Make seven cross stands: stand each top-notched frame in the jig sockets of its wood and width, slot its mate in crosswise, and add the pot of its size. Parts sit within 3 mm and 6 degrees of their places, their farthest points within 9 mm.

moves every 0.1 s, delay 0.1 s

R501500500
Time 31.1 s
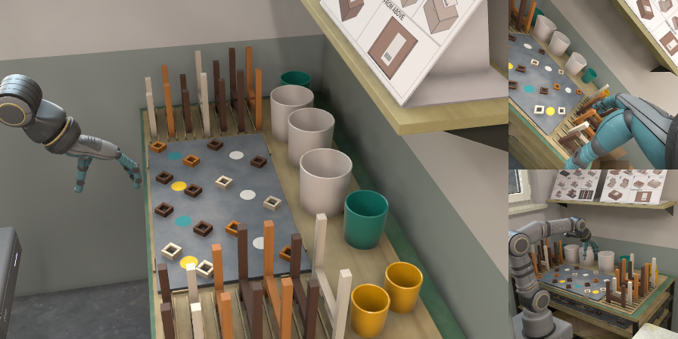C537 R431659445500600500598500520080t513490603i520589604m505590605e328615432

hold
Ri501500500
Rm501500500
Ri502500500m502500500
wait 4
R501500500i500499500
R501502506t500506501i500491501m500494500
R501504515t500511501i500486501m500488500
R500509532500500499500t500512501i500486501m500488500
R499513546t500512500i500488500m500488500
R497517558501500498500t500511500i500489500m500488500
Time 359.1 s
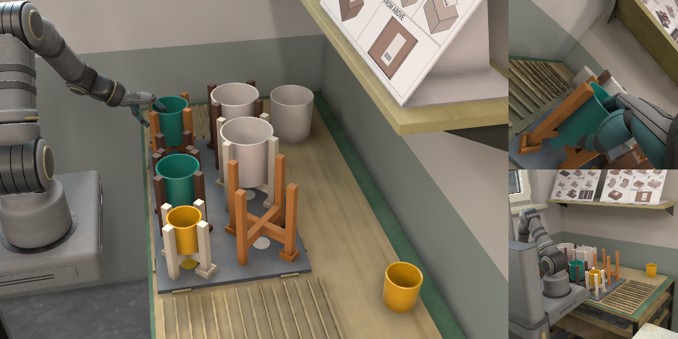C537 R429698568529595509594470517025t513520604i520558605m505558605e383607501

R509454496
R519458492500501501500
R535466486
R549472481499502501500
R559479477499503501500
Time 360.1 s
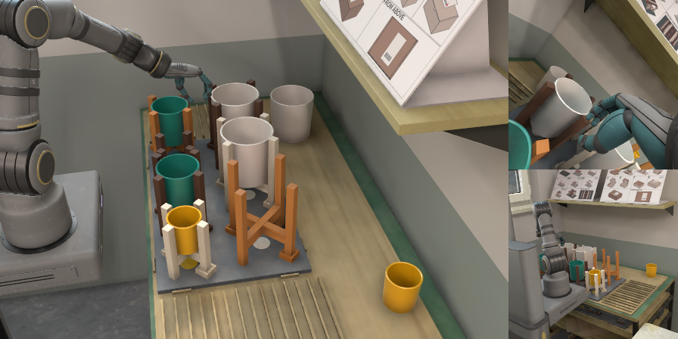C537 R464676555526596506596473512025t513520604i520558605m505558605e393599486

R564494475499503501500
R564496475499503501500
R564497475500503501500
R563498475500503501500
R564499475500503501500
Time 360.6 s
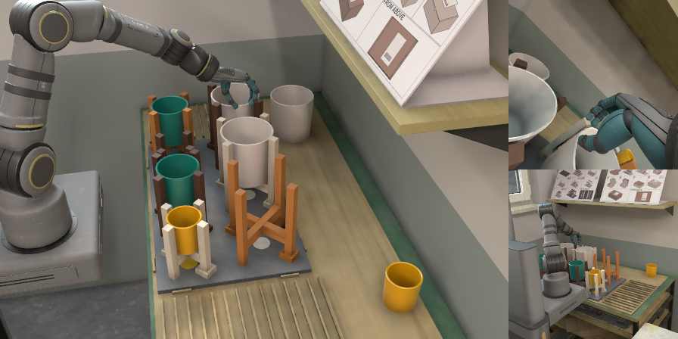C537 R492674543525597503597475508025t513520604i520558605m505558605e402602488

R564500475500503501500
R564503475500503501500
R563506475500503501500
R562511475500503501500
R559516477499503501500
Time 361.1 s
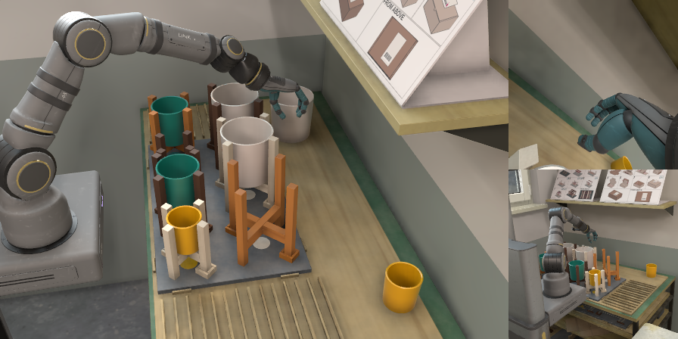C537 R520675532522597501597478503025t513520604i520558605m505558605e418610490

R549522481500503500500
R537527485500502500500
R521524491
R510519495
R503510499
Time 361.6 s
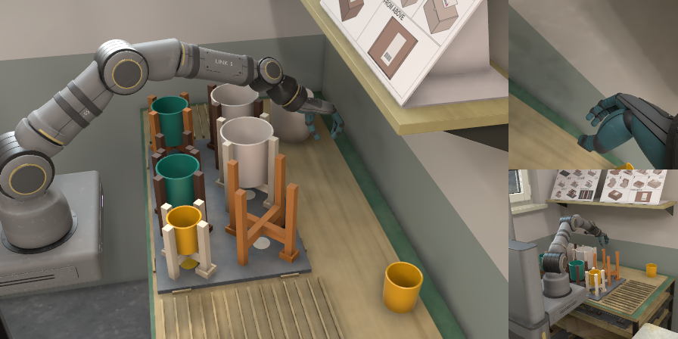C537 R538685525521598500598479500025t513520604i520558605m505558605e433624489

hold
hold
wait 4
R499500499
hold
hold
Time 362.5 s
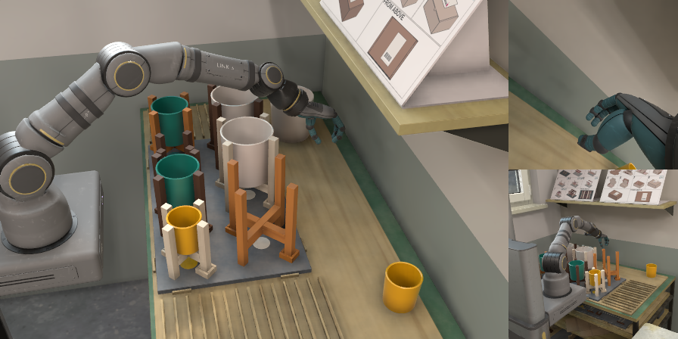C537 R538687525522598500598478500025t513520604i520558605m505558605e434625490

hold
hold
B499506500
B498515500
B496527500
B495537501
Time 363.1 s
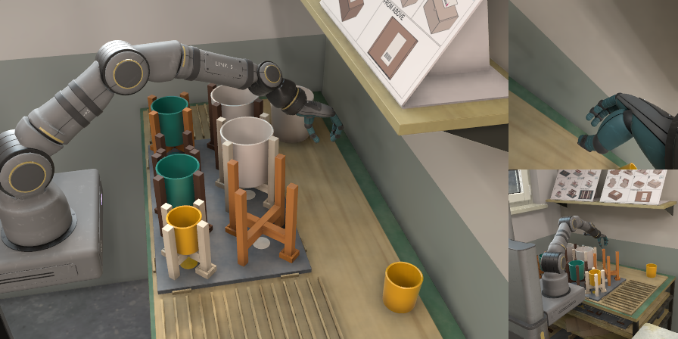C537 R536687530522598500598478500025t513520604i520558605m505558605e432625495

B493548501
B492556501
B491562500
B490567500
B490570500
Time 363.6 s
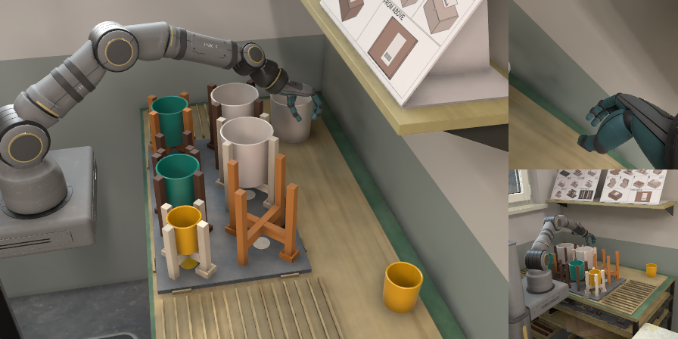C537 R527687554522598500598478500025t513520604i520558605m505558605e425625516

B489571501
B490570501
B490567501
B491563501
B492556501
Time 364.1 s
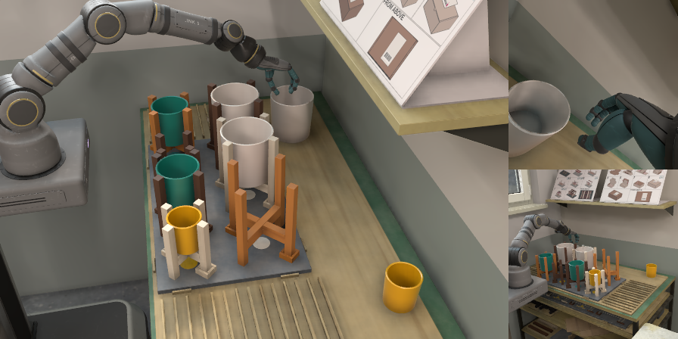C537 R515687588522598500598478500025t513520604i520558605m505558605e412625549

B493548500
B494538500
B496528500
B498516500
hold
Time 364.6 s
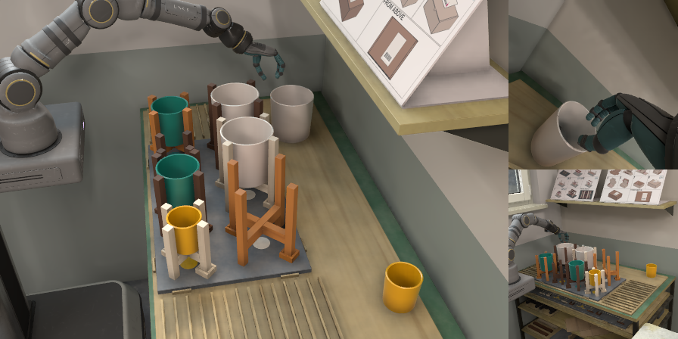C537 R507687607522598500598478501025t513520604i520558605m505558605e404625571

hold
hold
hold
hold
hold
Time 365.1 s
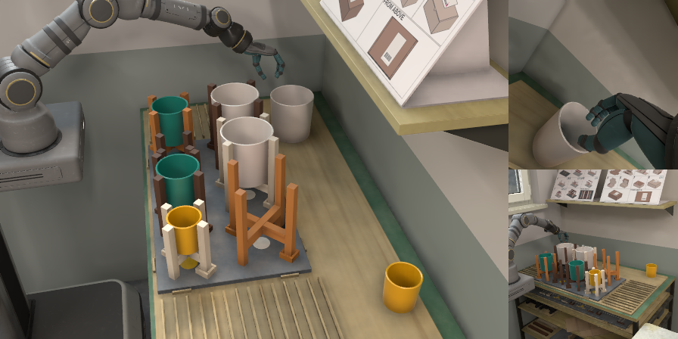C537 R507687608522598500598478501025t513520604i520558605m505558605e403625572

hold
R501505498500501500500
R501513497500502500500
R502528495500503500500
R503541495500504500500
R503549496
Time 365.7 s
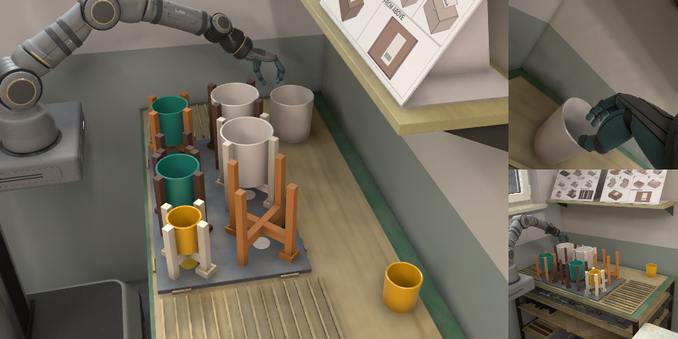C537 R508694607522598500598478498025t513520604i520558605m505558605e404627574

R502549497
R500541499
R500532499
R500522500
R500516499
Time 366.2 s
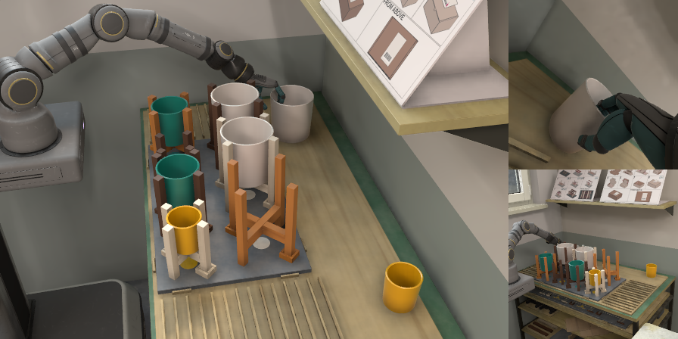C537 R508712606522598499598478496025t513520604i520558605m505558605e406637579

R500509499
hold
hold
Rt500503500i500498500m500498500
Rt500505500i500496500m500495500
Rt500505500i500496500
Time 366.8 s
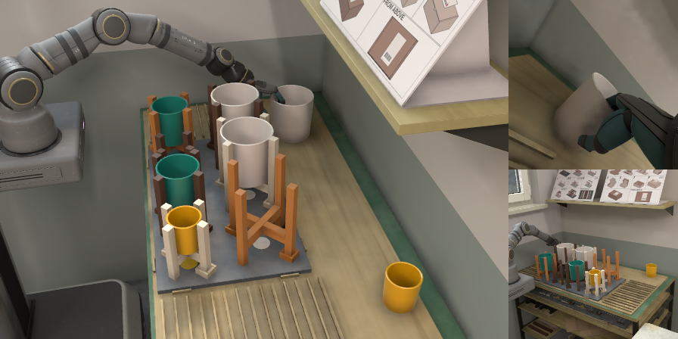C537 R508716606522598499598478496024t513521604i520558605m505557605e407640580

Rt500504500i500496500m500495500
Rt500504500i500496500m500495500
Rt500504500i500496500m500495500
Rt500504500i500495500m500495500
Rt500504500i500495500m500495500
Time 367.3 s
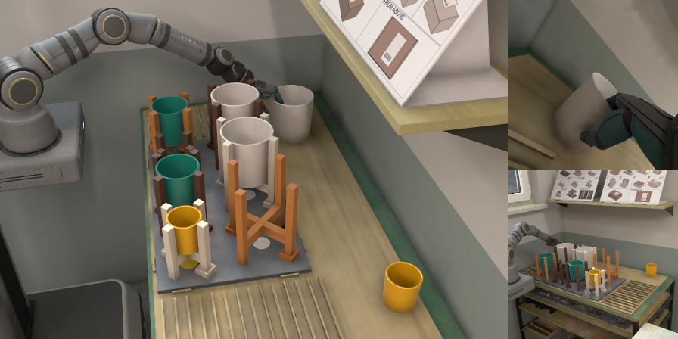C537 R508716606522598499598478496010t513528604i520552605m505550605e407640580

Rt500504500i500495500m500497500
Rt500505500i500495500m500501500
Rt500501500i500497500m500499499
Rt500505498i499498499m500496498
Rt501509496i498495497m499493497
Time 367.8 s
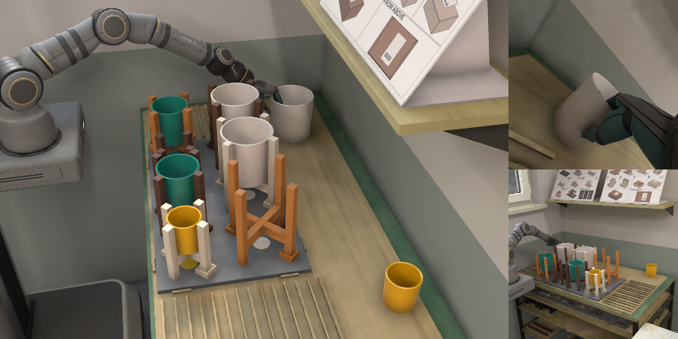C537 R508716606522598499597478496003t513531605i521547606m506548606e407640580

hold
Ri499495498
Ri499496499
Rm500495498
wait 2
R499498499500500498500
R499497499500500496500
R499496499500500493500
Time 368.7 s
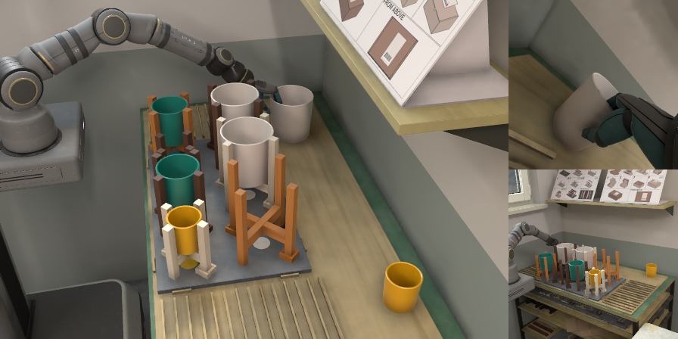C537 R508716606522597499597478496001t513532604i520546605m505546605e407640580

R499492499500500491500
R499483499500500492500
R499471499500500494500
R499454497t502513496m500495498
R499441494t502515496i499497499
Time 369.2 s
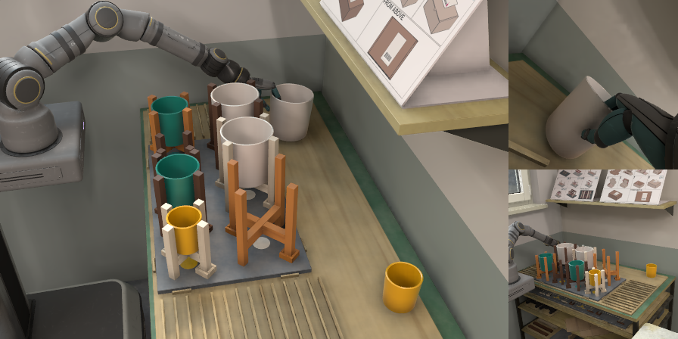C537 R508711606532595499595468496002t512530604i519545605m505546605e401639586

R498433489t503515495m500494497
R497431484500499499500t503515495
R496434477m499492496
R496438471500498499500
R495442464
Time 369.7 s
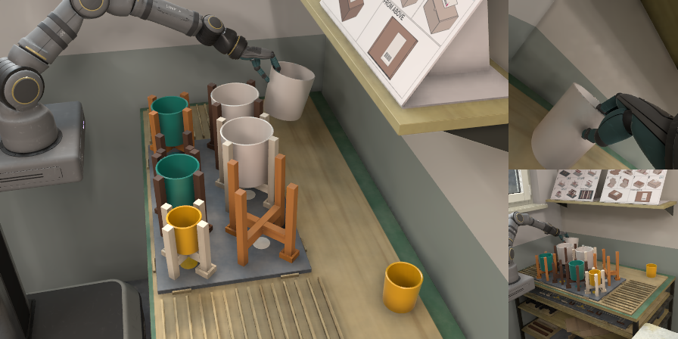C537 R507684601533594499594467497002t511531605i519545605m506546606e397621577

R493447458501498499500
R492453452501498499500
R491459446501497499500
R491466442500497499500
R490472439500496499500
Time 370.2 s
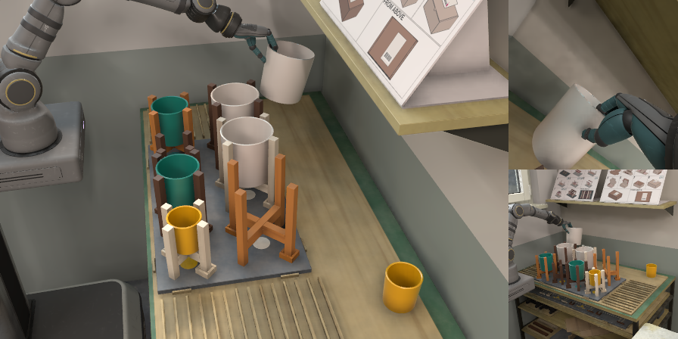C537 R504662582534594501594466500002t511531605i519545605m506546606e390606560

R490479437
R490483435501496499500t504514495
R490488434
R490492432501496499500
R489495432500496499500
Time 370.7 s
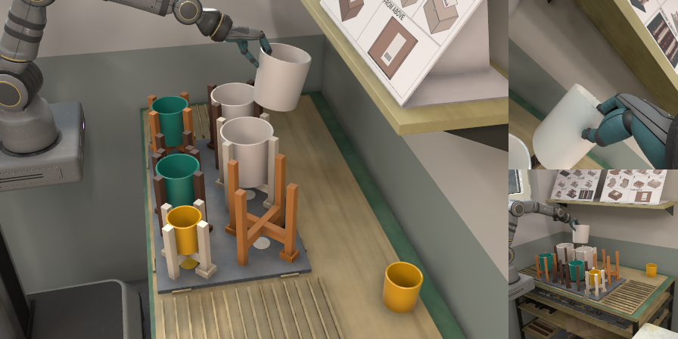C537 R499653555534594503594466505002t512531605i519545605m506546606e383600542

R489496432500496499500
R489496432500497499500e489506455
R490497433501497499500e489510454
R490497432501497499500e489513454
R489498432501496499500e490515458
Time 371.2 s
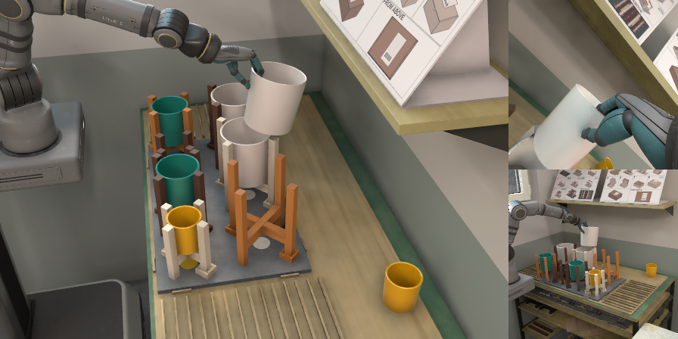C537 R494652525534594505593465509002t512531605i519545605m506546606e377601523

R489499432500496499500
R489500433500496498500
R490501435501497498500
R490503439501497499500
R492506448
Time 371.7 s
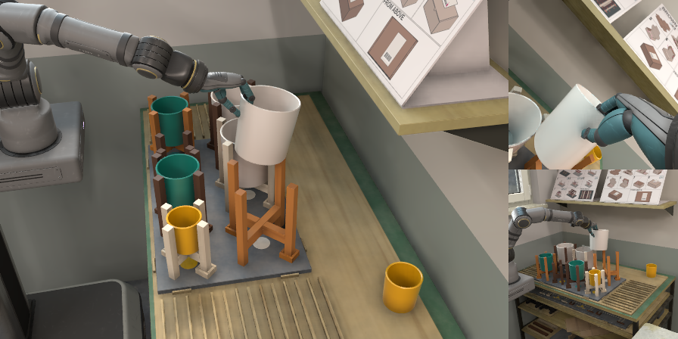C537 R489653496535593508592464515002t513531605i519545605m506545606e374609506

R494509460500498499500
R497511477t503514495i500498499m499492495
R498510491500499499500
R499507499
hold
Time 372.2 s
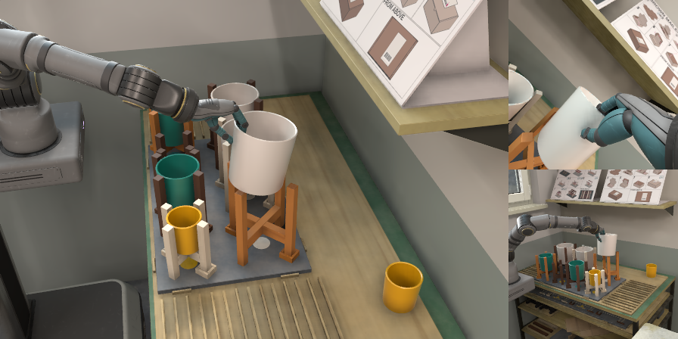C537 R486657479535593510592464517002t513531605i519546605m506544605e374616497

hold
hold
R500499500502500498500
R500499500504499496500
R499498500507498493500
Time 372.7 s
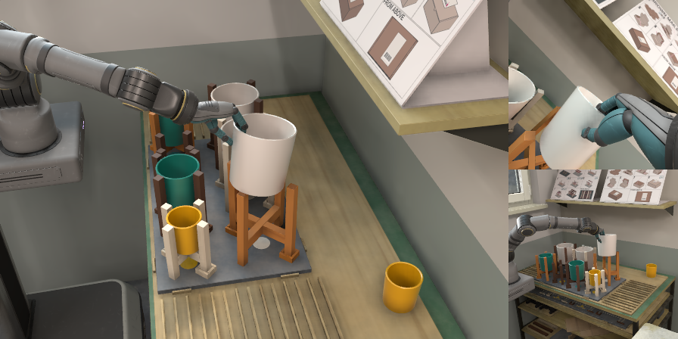C537 R486658480535593510591463517001t513532604i520546605m506545605e374617497

R498497500509497491500
R497498500509497490500
R498502501508497491500
R499516501t501514495i500495499m499495498
R500530501
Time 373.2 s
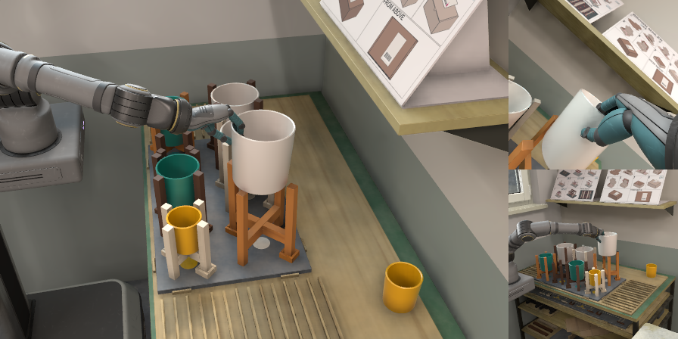C537 R485658480545587521586451516001t514531605i520547605m506544605e370622491

R500544500
R502549499
R501548501
R500545501
R499539500
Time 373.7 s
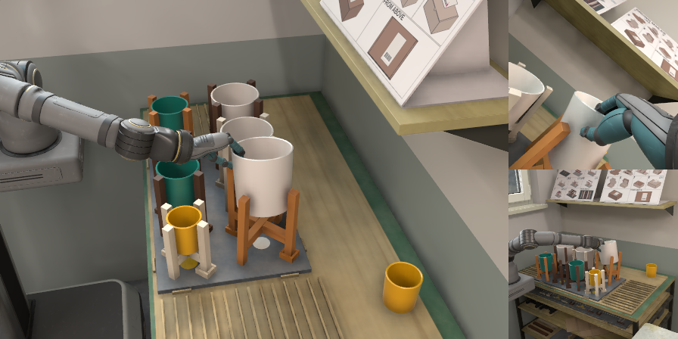C537 R486675480547585523585449515001t516531605i521547606m506544605e369632485

R499531500t498514494
R499522501t496514495m499497498
R500515501500500499500
R500510501
hold
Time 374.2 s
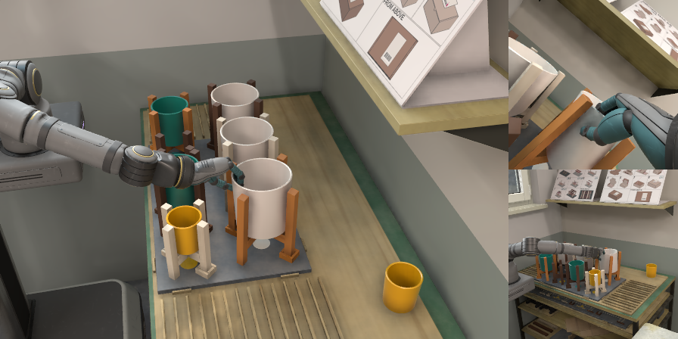C537 R485687480547585523585449515000t516533604i521548606m505543604e369640482

Rt495511496
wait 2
R502505503
R502503503500500499500
R503502503
R503500503t494510496m500497499
R504500504
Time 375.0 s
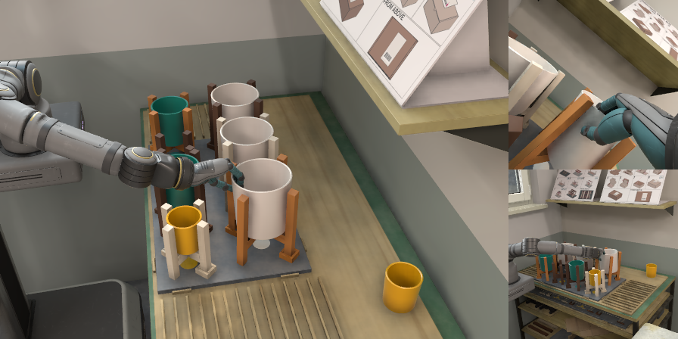C537 R485688480547585524585449514000t516533604i521549606m505544605e370640482

R505500505
R506500506
R506501506
R506501505
R505501505
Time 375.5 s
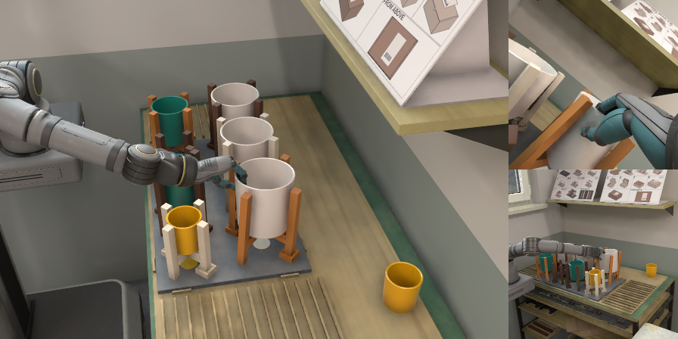C537 R487687481547585524585449514001t515532604i521549606m505543605e371639482

Rt494512495m500499499
R502501502500500499500
hold
hold
hold
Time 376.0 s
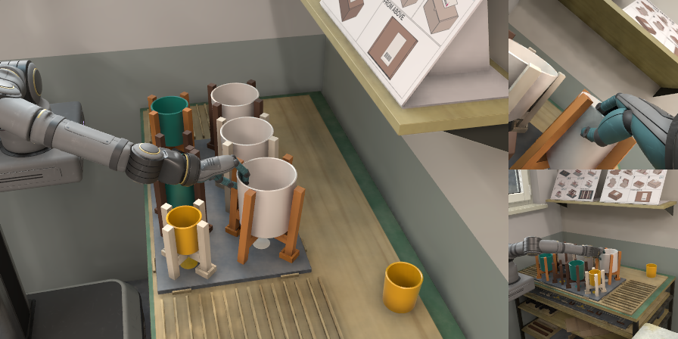C537 R488688482546585524585450514001t514532604i521549606m505543605e372639483

R501499501500500499500
R502499501502500499500
R503498502503500500500
R503497502504500500500i498492497
R504496503504500500500m501500500
R504495503505500500500
R503496504504500500500
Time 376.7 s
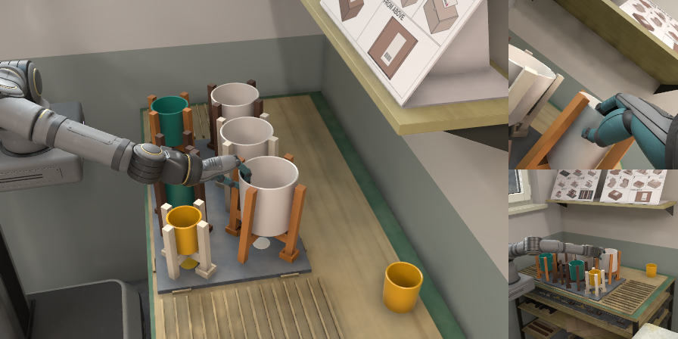C537 R489687483545585528586450511001t512531604i520547605m505544605e373639483

R503497505503500499500
R503498505t500513496m499497499
R503498505502500499500
R503498504
R502498503
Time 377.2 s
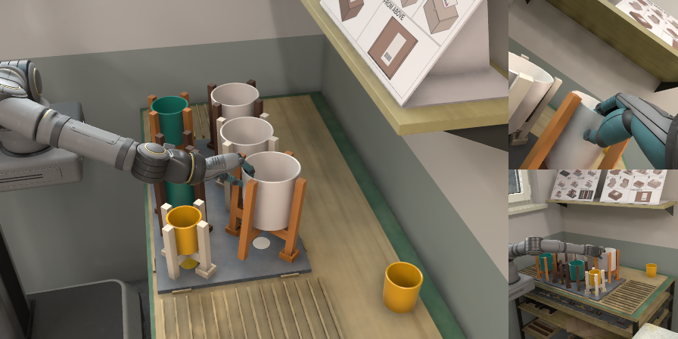C537 R490686485545583532586450509002t509531604i520546605m505545606e374640483

Rt503514495
hold
R500498501
hold
R500498501t504514495m500497498
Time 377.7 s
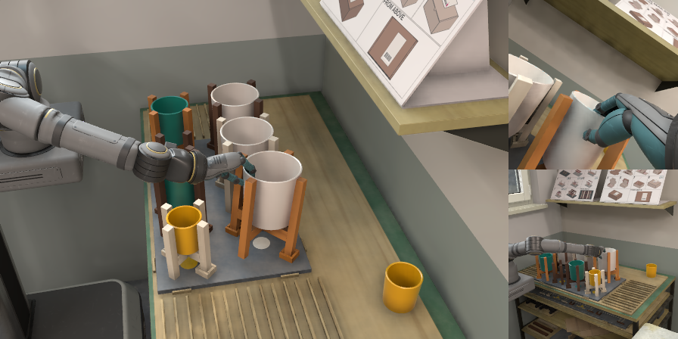C537 R491686485545583532586450508002t509531604i520546605m505545606e375640483

hold
hold
R500498501
R500498502
Rt505515495
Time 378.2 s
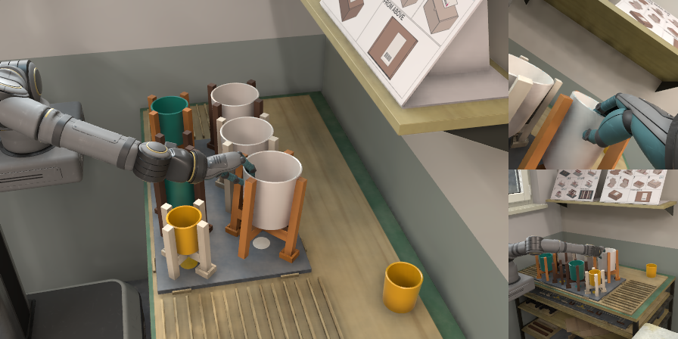C537 R491686485545583532586450508002t510530604i520546605m505545605e375640483

hold
hold
R499499500501499498500
R498500498
R496501497502500498500
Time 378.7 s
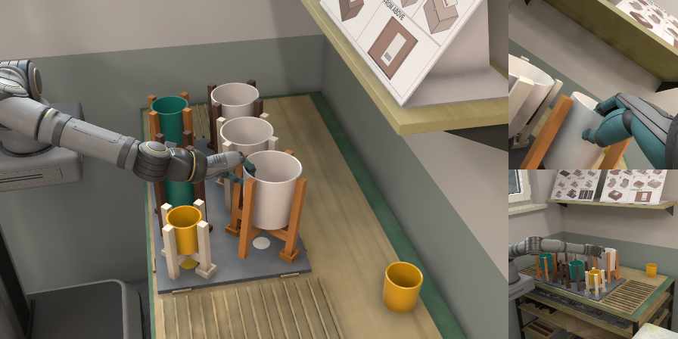C537 R491686486545583533586450509002t511530605i520546605m505544605e375640483

R494501496502500498500
R493501495502500497500
R493501494502500497500t505515495
R493501495502500497500
R494501495502501498500
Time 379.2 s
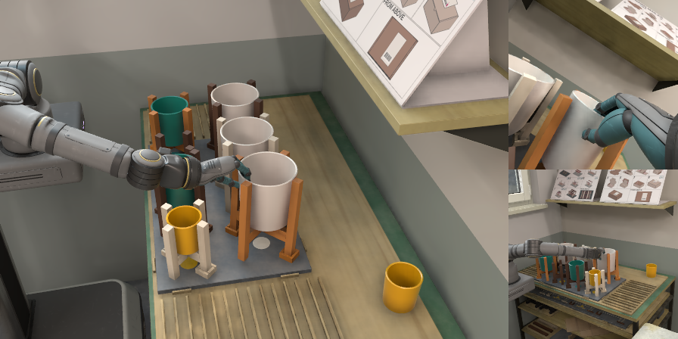C537 R488688483547581535585447507002t511531605i520546605m505545605e371643481

R494501496502500498500
R495501496
R496500497501500498500
R497500498
R498499499
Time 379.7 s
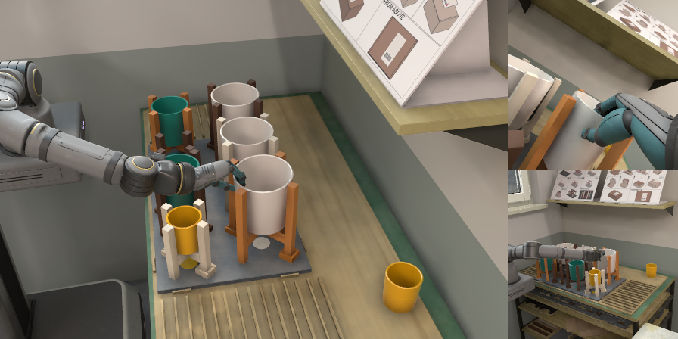C537 R486688482549579536584446506002t512531605i520546605m505545605e369645481

R499499500501500499500
hold
hold
hold
R500498501498500500500
R500497502497500502500
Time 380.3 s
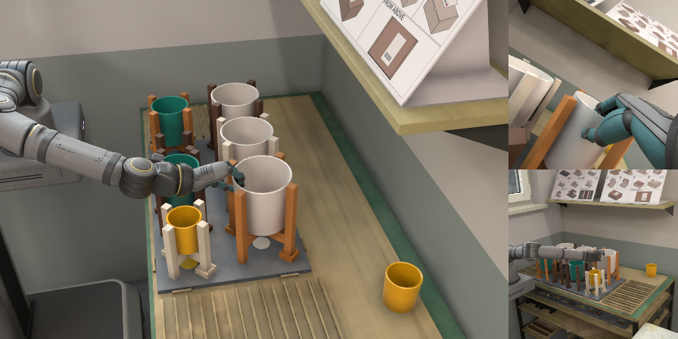C537 R485688482549579537584445505002t512531605i520546605m505545605e369645480

R500497503496500503500
R500497503496500503500
R500499503497500502500
R501501502498500501500t504515494
R501503502499500501500
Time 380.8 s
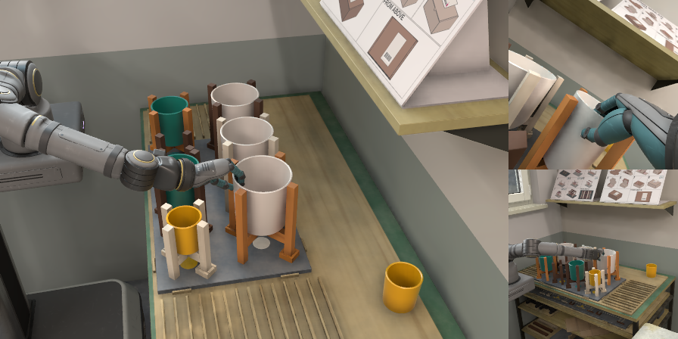C537 R485688482546583533586449508002t513531605i520546605m505545605e370641482

R502504501
R502505501500500501500
R502505501500500501500
R502503501500500501500t501513495i498493498
hold
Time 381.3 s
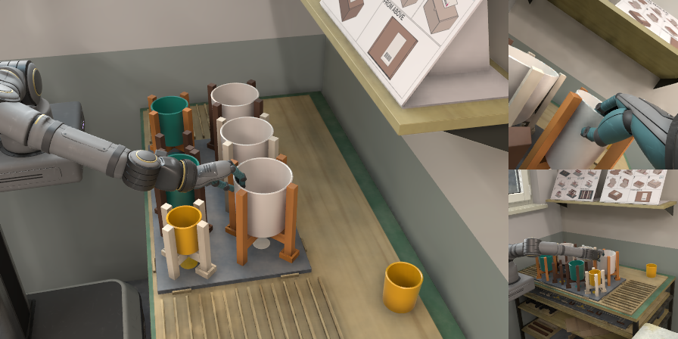C537 R486690483544584532587451508001t515532604i520546605m505545605e371641482

hold
R500498500
R500497500
R499497499
R498497499
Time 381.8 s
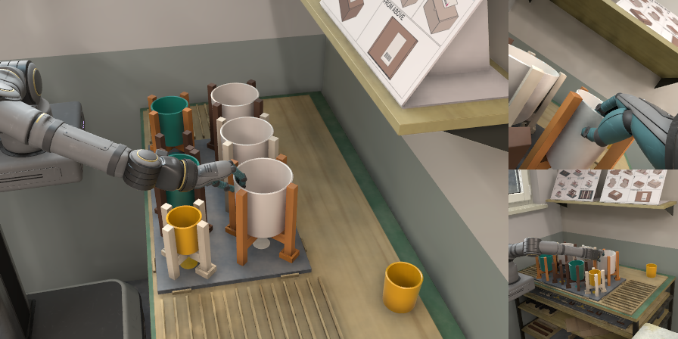C537 R486690483543584531587452509001t514532604i520546605m505545605e371640482

R498499499
R499500500
R500501500
hold
hold
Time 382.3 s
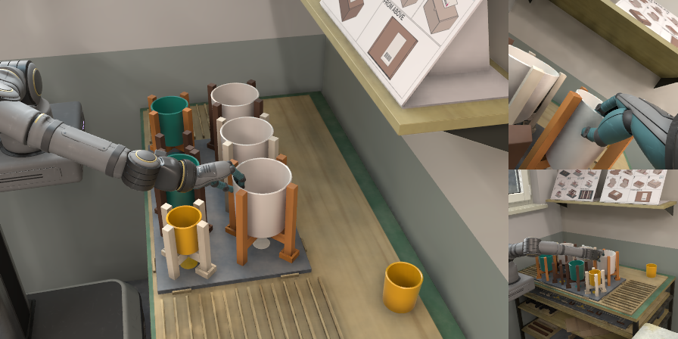C537 R485690482543584532587452509001t514532604i520546605m505545605e371640482

R500498500
R500497500499500499500
Rt500513495
R499498500498500499500
R499500500
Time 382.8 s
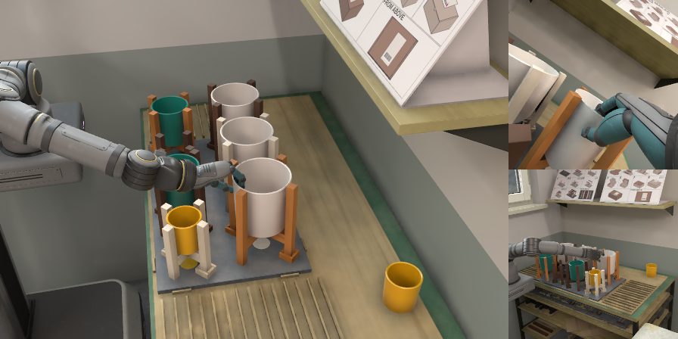C537 R485690482544585531587452509001t513532604i520546605m505545605e371640482

R500502500499500500500t501510497i499496498m500498499
Rt500503499i500499500m500499500
Rt500499500i500501500m500501500
Ri500501500m500501500
Rt500498500i500502500m500502500
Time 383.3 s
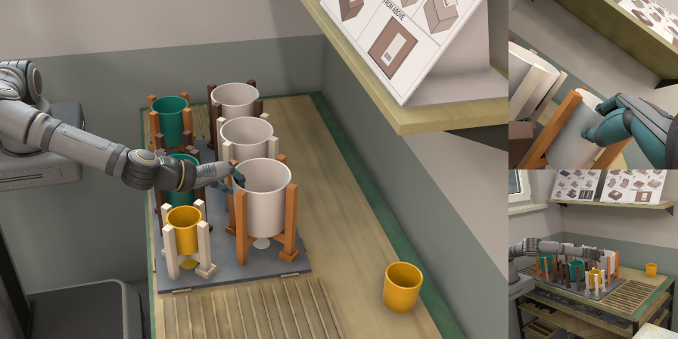C537 R485690482543585530587452510004t513531604i520547605m506546606e371640482

Rt500498500i500503500m500503500
R500500501t500494500i500506500m500507500
Rt500491500i500509500m500510500
Rt500493500
hold
hold
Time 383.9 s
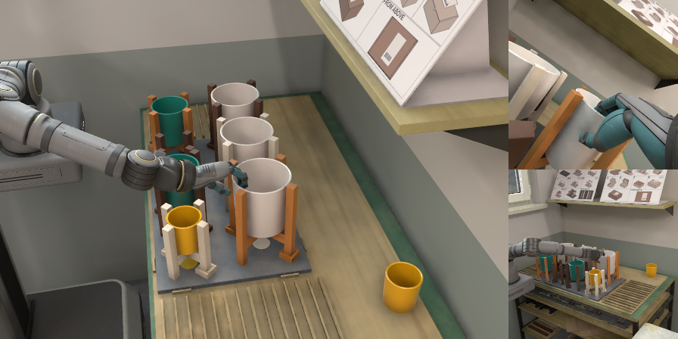C537 R485691482544585530587452510020t513523604i520556605m506556606e370640482

hold
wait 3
R500493499
R499485499
R500471500
R503462504
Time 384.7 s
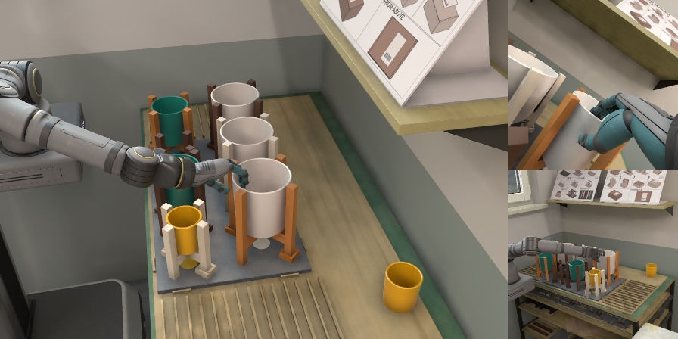C537 R485687482544585530587452510023t513521604i520558605m506558606e370639482

R511460516498502502500
R519465529497503504500
R528475543495504505500
R533484551495505506500
R536493556494506506500
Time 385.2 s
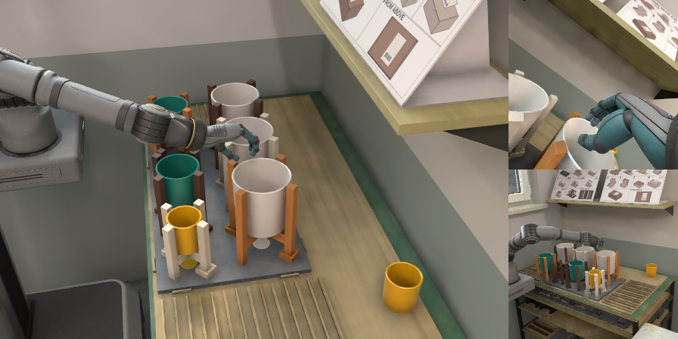C537 R492673492540588525590456508023t513521604i520558605m506558606e374626490

R537498557494506506500
R537502557494506506500
R537504556494506506500
R537507556494506506500
R537510555493506506500
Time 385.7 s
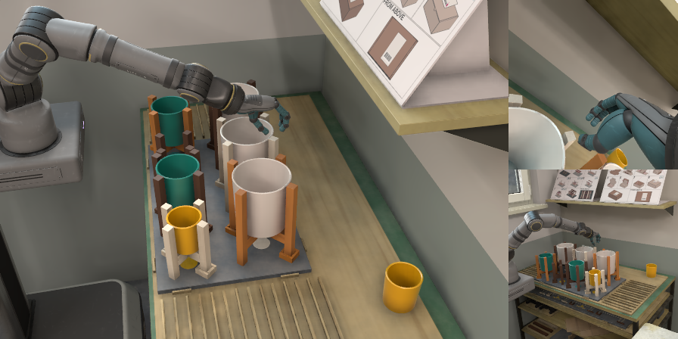C537 R508673516533593514594466503023t513521604i520558605m506558606e392616510

R536515555494506506500
R535520553494506506500
R532528550494505506500
R529536544494504505500
R521541534495503504500
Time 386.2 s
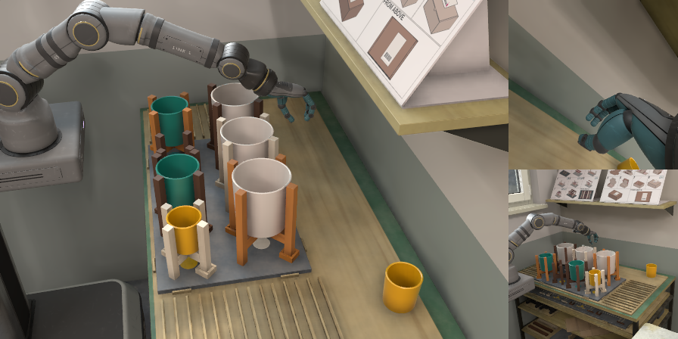C537 R524681539525597504597475498023t513521604i520558605m506558606e409622537

R514540522
R507532511498501501500
R502522503
R500511500500501500500
R499505499
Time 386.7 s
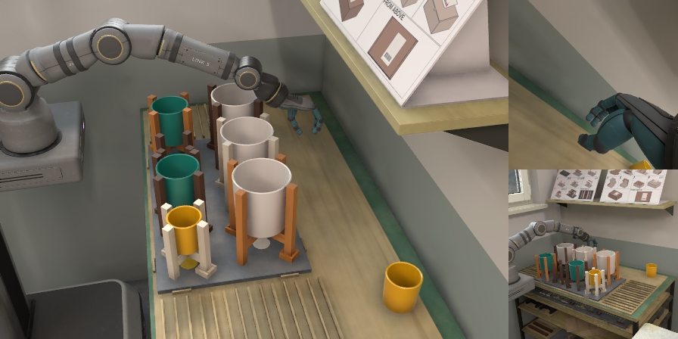C537 R529696547522598499598478496023t513521604i520558605m506558606e417635546

hold
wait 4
R500499499
R500499498
hold
hold
